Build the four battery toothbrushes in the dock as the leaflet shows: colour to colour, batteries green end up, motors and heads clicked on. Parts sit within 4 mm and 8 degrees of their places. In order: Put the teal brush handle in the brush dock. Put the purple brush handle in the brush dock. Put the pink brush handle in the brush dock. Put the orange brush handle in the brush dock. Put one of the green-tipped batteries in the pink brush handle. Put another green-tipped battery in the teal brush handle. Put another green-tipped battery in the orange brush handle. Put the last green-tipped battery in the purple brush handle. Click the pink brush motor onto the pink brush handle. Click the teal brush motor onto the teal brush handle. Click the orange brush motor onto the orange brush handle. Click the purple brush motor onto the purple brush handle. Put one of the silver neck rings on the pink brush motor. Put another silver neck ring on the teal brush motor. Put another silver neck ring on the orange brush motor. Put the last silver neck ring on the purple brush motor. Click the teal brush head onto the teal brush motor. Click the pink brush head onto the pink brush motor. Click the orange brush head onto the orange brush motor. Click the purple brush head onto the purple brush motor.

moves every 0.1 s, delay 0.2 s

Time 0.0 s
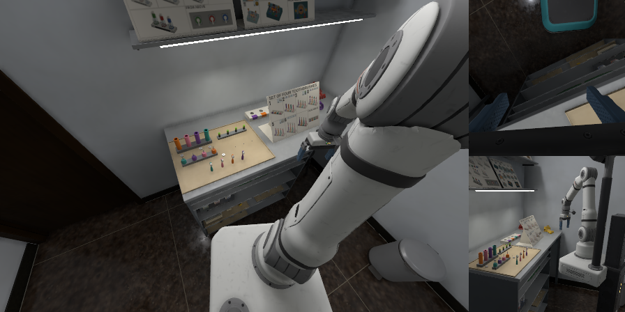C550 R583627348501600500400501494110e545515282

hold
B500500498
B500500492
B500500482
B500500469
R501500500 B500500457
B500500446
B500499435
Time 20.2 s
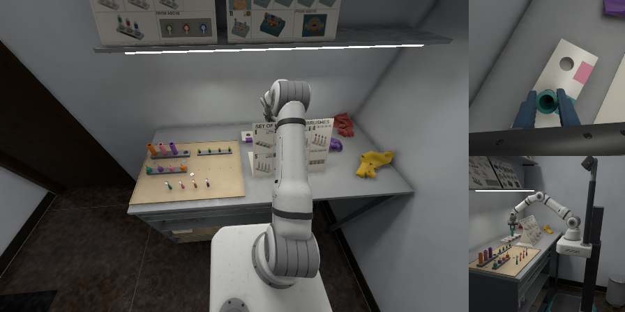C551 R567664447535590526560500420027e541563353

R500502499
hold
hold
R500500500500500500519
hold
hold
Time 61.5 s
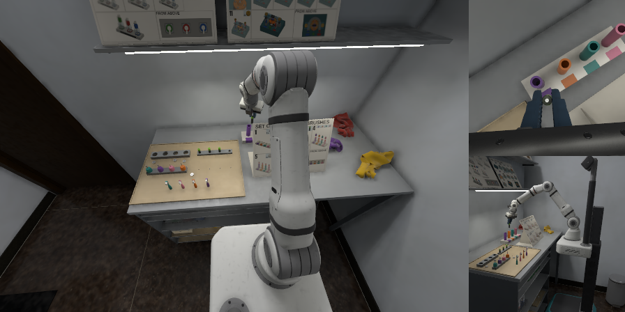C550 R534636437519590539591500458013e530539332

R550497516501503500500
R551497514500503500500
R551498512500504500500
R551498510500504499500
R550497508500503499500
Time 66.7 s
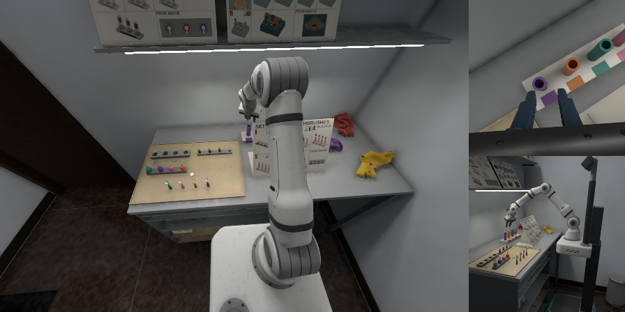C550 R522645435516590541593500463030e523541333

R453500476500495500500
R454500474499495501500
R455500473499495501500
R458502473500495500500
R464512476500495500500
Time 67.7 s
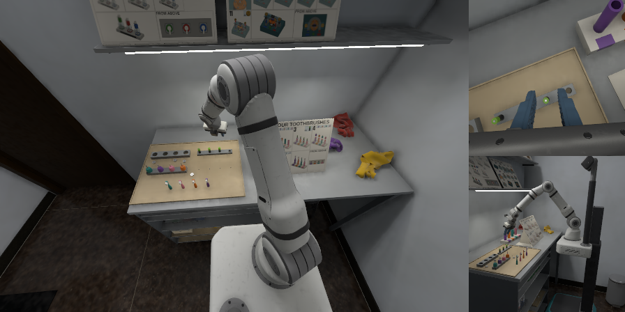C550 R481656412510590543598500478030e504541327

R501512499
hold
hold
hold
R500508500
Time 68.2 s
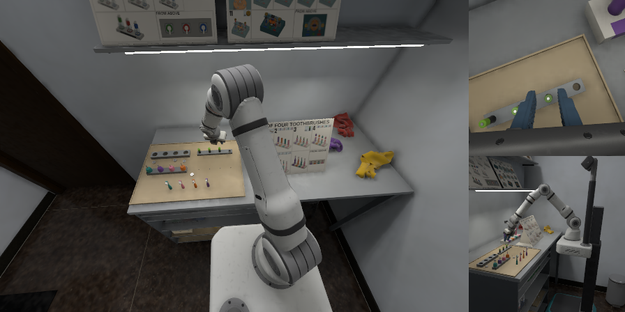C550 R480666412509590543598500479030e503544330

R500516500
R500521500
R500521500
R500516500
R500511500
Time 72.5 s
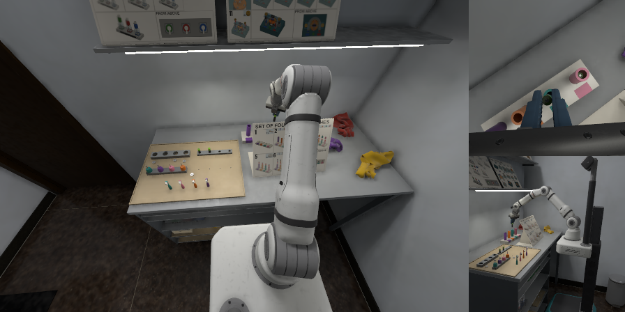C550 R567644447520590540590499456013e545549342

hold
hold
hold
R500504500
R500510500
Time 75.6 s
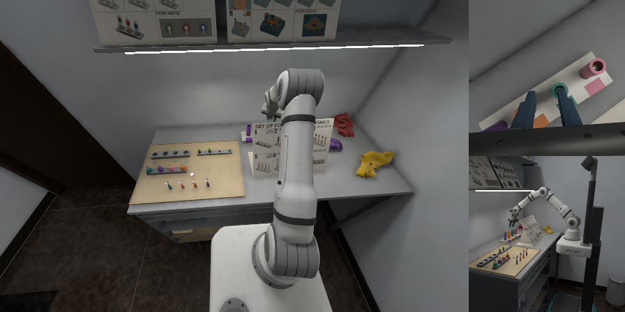C550 R556652446518590541591500459030e539550344

R449506490500495500500
R449506488500494500500
R450507486500494500500
R450507485500495500500
R451507484500495500500
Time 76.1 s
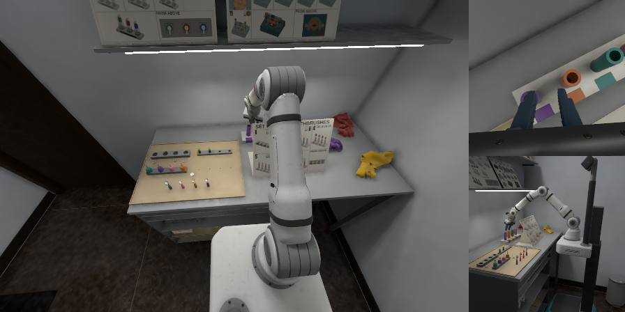C550 R526656440514590542595500470030e526548341

R451506482500494500500
R452507480499494501500
R452507479499494501500
R453507478500494500500
R454506477500494500500
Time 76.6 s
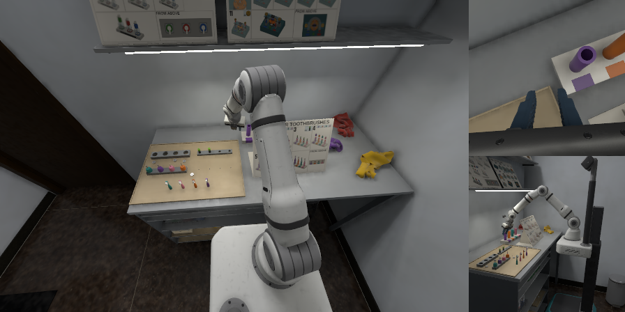C550 R501660431510590543598500479030e514547338

R455506475500494500500
R455507474500494500500
R457507473500495501500
R460506474500495501500
R470505480500495500500
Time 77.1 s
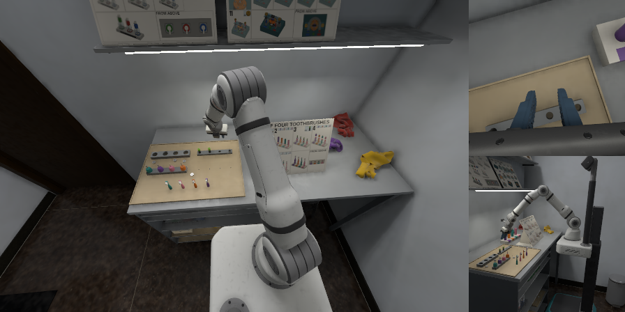C550 R476664418505590544599500490030e501547332

R480503486
R490502493499499500500
hold
hold
hold
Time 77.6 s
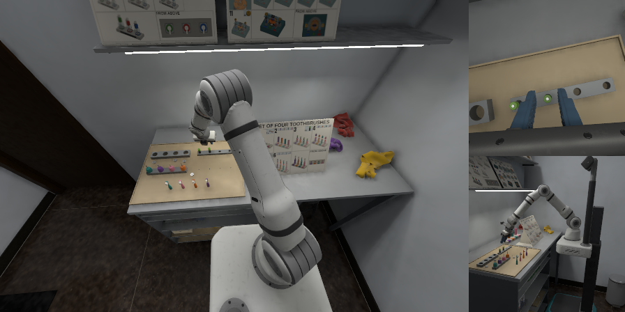C550 R464666411503590544600500495030e496547329

hold
R500508499
R500517499
R499521500
R500520500
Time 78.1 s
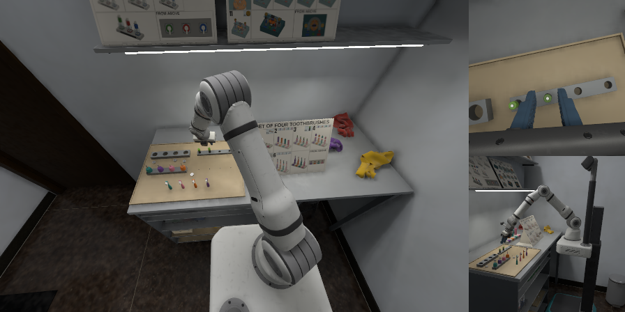C550 R464669410502590544600500495030e495549331

R500516500
R500511500
R500505500
hold
hold
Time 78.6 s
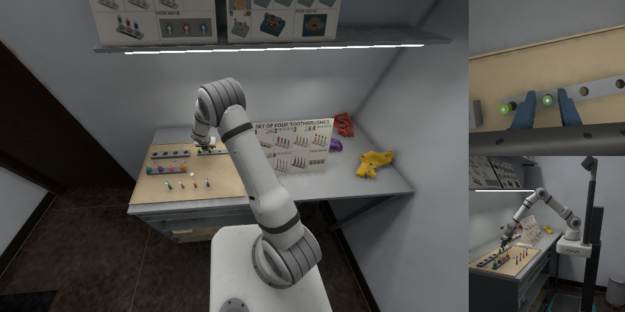C551 R464677410502590543600500495030e494553334

R500500500500499500470
hold
hold
hold
hold
hold
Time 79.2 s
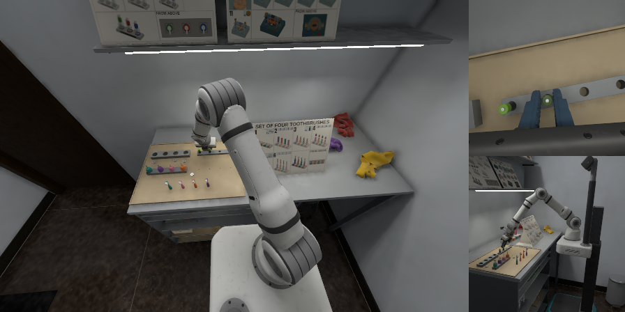C550 R464677410502590543600500496013e494553334

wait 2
R500490500
R500480500
R502472500
R504469501500501500500
R514464506500502500500
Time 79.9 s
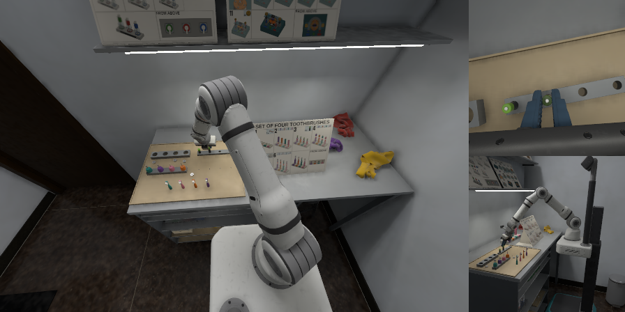C550 R464671411502590544600500496013e496549331

R527462511500503500500
R539470517500505500500
R546481521500506500500
R549488523500506500500
R551489522500506500500
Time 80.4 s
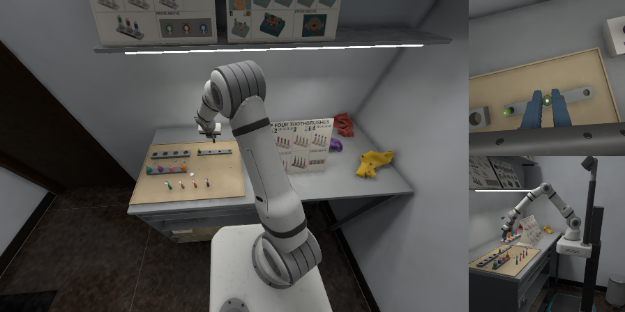C550 R477654416504590544599500490013e507540328

R551489522500506500500
R550489522500505500500
R550490522500505499500
R551490522500506499500
R551490522500506500500
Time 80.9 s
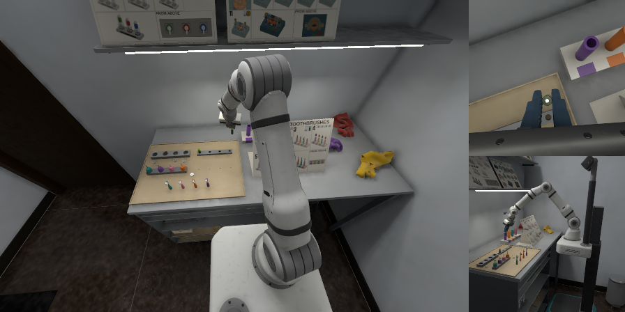C551 R505648428509590543598500480013e520540332

R550490523501505500500
R550489522501505500500
R549490521500504499500
R544496519500504499500
R537503517500503500500
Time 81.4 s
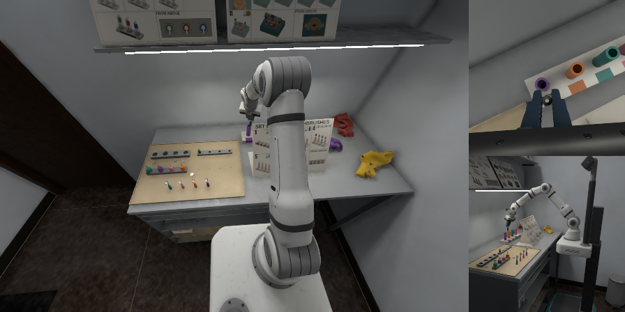C550 R533643440513590542595500470013e532543337

R523511510500502500500
R511516504
R503512501
hold
hold
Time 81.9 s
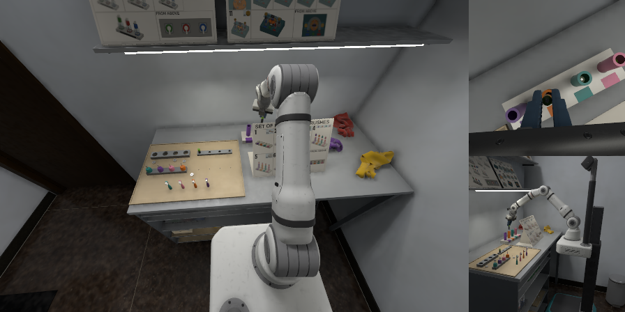C550 R547647446515590541594500466013e537548342

hold
R500504500
R500510500
R500513500
R500513500
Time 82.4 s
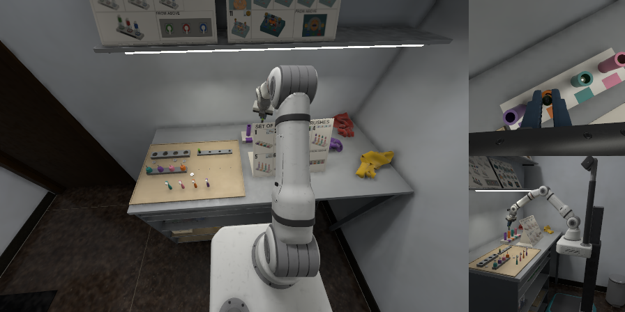C550 R547649446515590541594500466013e537549343

R500516500
R500519499
R500517499
R500511500
R500505500
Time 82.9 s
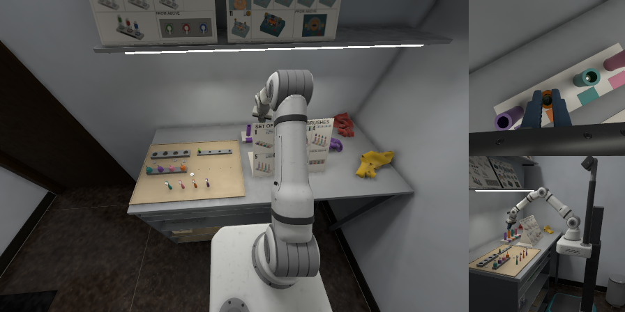C551 R547658446515590541594500466013e537553346

hold
hold
hold
R500499500500500500517
hold
hold
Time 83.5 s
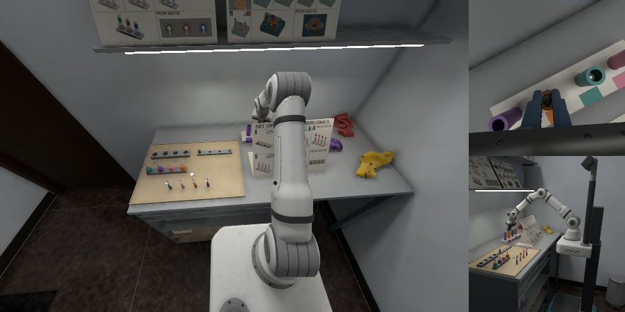C550 R547660446515590541594500466013e537554346

R500500499
hold
hold
hold
hold
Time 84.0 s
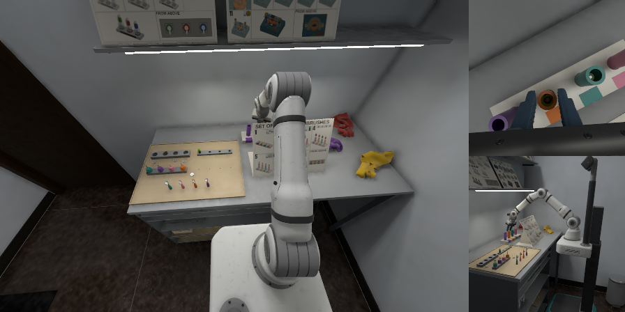C550 R547660446515590541594500466030e537554346

hold
R498488499
R494478498
R482478493501499500500
R469486488500497500500
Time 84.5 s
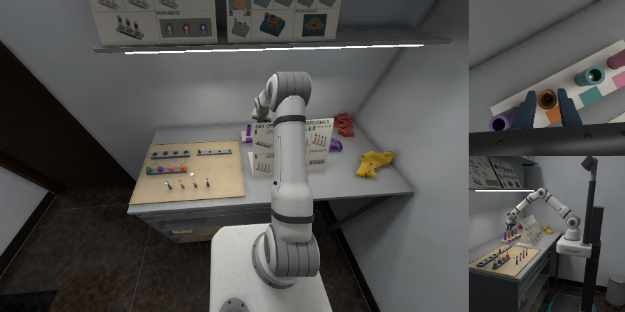C551 R546657446515590541594500466030e536551344

R458495484500496500500
R451501481500495500500
R448503480500494500500
R448504480500494500500
R448504480500494500500
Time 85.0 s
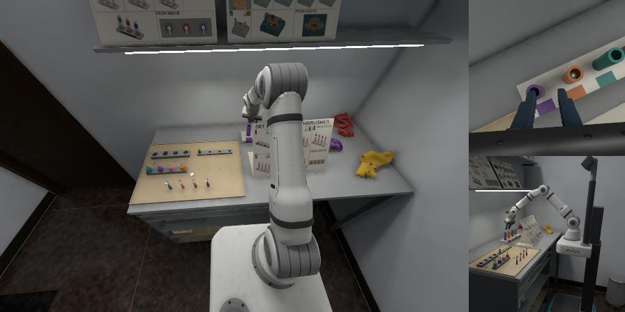C550 R526652438512590542596500473030e526545338

R449504479500494500500
R449503480500494500500
R448503480499494501500
R448504480499494501500
R449504480500494500500
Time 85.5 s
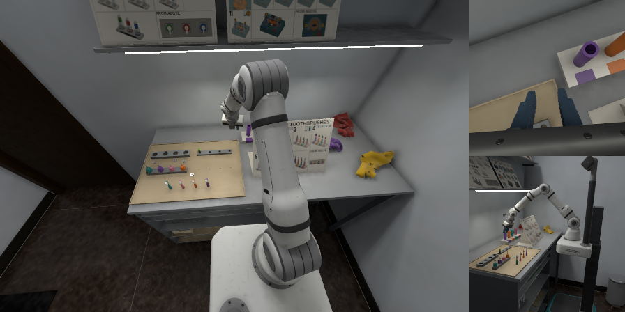C550 R497654428507590544599500484030e513543333

R448504480500494500500
R448503480500493500500
R448503480500493500500
R450505480500494501500
R454509482500495501500
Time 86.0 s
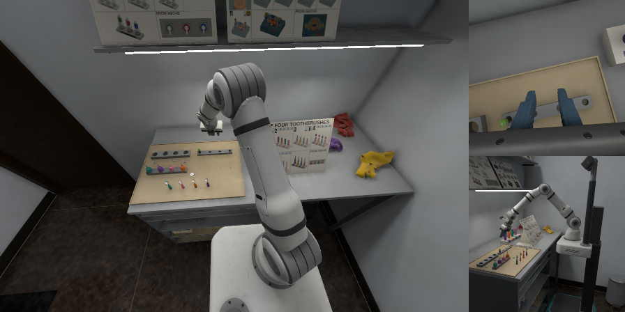C550 R469656417502590544600499496030e500544328

R461513485500495500500
R475518491
R489520496
R497512499
hold
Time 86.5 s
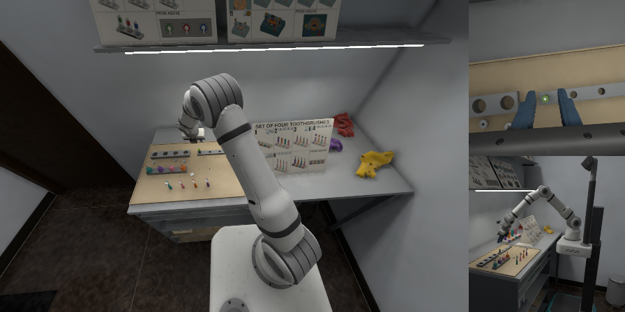C550 R449663410499590544600499504030e490550328

hold
hold
hold
hold
R500508500
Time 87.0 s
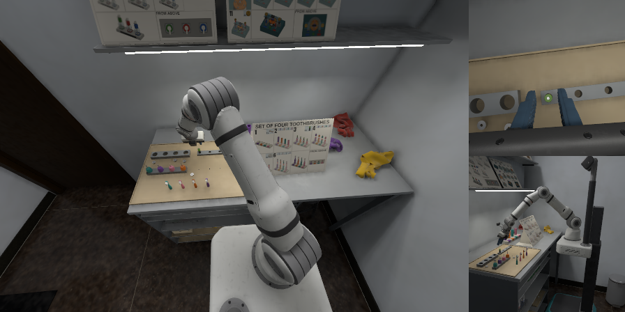C550 R448665409499590544600500504030e489550328

R500517500
R500522500
R500521500
R501516500
R500511500
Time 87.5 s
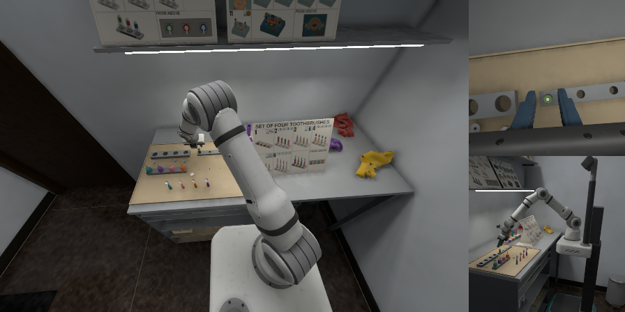C551 R448673409499590544600500504030e487555331

hold
hold
hold
R500500499500499500470
hold
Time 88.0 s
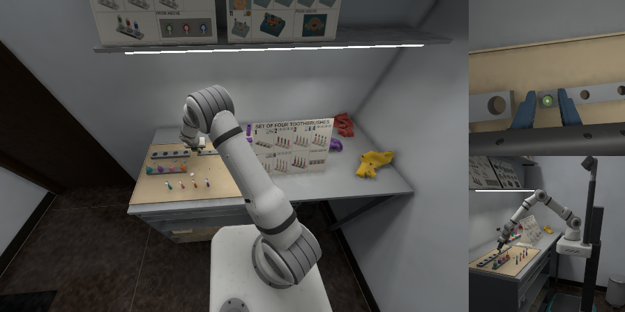C550 R448677410499590544600500504030e487557332

hold
hold
hold
hold
hold
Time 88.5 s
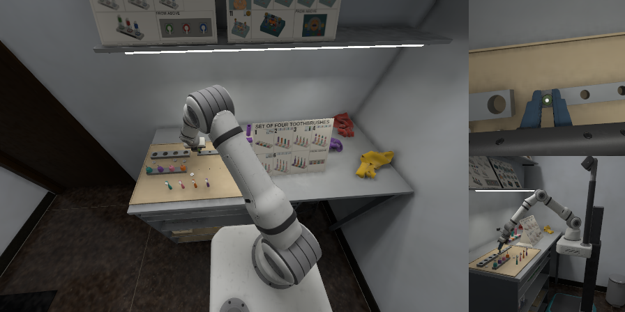C550 R448677409498590544600500505013e487557332

hold
R501491500
R501482501
R501475500
R504473502500501500500
R515473507500502500500
R527475513500503500500
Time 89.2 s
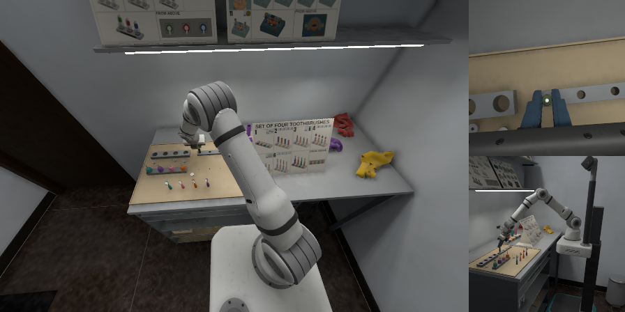C550 R449669410498590544600500504013e489551329

R538481517500504500500
R544487520500505500500
R546489522500505500500
R547489522500505500500
R546488522500505500500
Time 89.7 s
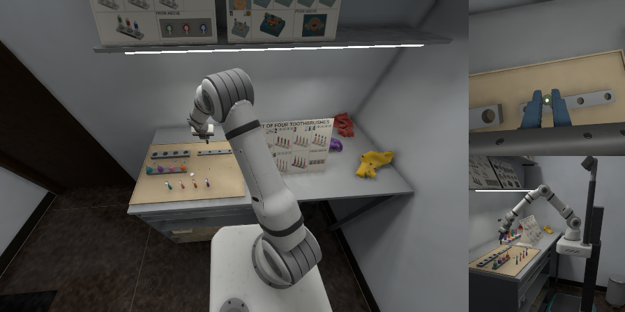C550 R467658418501590544600500497013e501545330

R546488522500505500500
R546489521500505499500
R547489521500505499500
R546488522500505500500
R546488522500505500500
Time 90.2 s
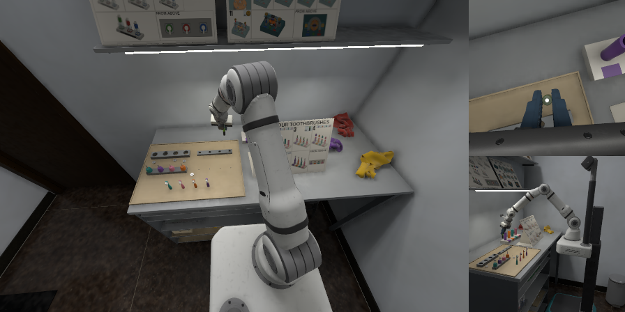C550 R492652429505590543599500488013e514544334

R546489521500504500500
R545489521501504500500
R542490519501504499500
R536493516500503499500
R523501511500502500500
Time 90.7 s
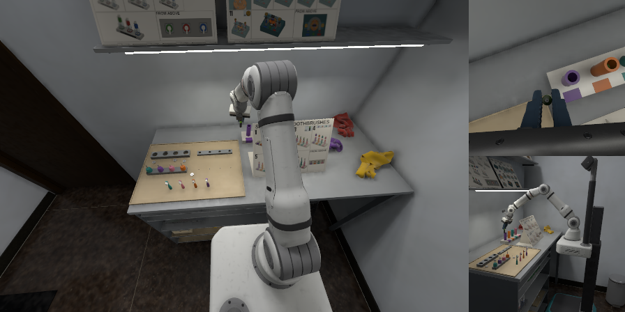C550 R518646441509590543598500480013e525545338

R512508506
R504507502
hold
R501499500500501500500
hold
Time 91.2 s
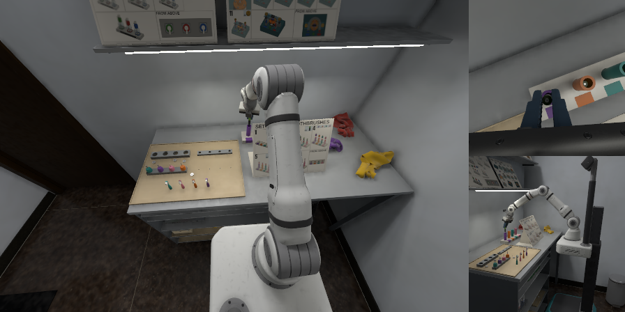C551 R527648445510590543597500477013e528547341

hold
R500505499
R500510499
R500512500
R500513500
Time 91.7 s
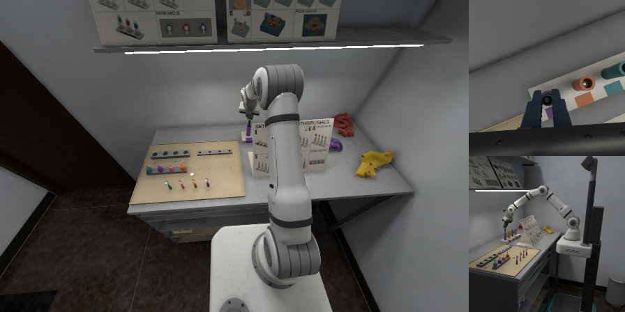C550 R527649445510590543597500476013e528548342

R500517499
R500519500
R499516500
R500512499
hold
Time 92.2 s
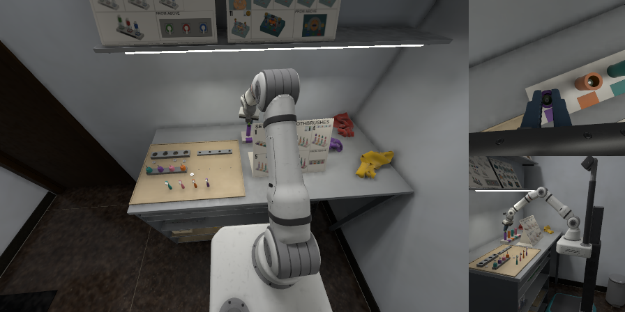C551 R527658445510590543597500477013e528552345

R500501500
hold
hold
R500500500500500500517
hold
hold
